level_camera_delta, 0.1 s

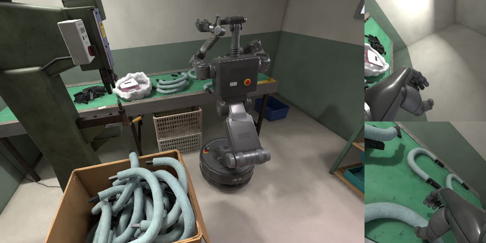R 294 678 1742, 0 100 0, -21 0 98, 58, tips 15 10 124, 21 84 126, 4 83 125, -12 84 122, -28 86 109. L 150 145 1654, -10 -25 96, 100 0 10, 31, tips 15 -24 124, 21 -70 126, 4 -70 126, -12 -70 122, -27 -72 109. Base. Camera 1494, -4 57 82, 100 7 0

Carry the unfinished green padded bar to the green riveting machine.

R500503500500500500501t500500500i500500500m500500500r500500500l500500500 L500500501500500500501t500500500i500500500l500500500 B500500500
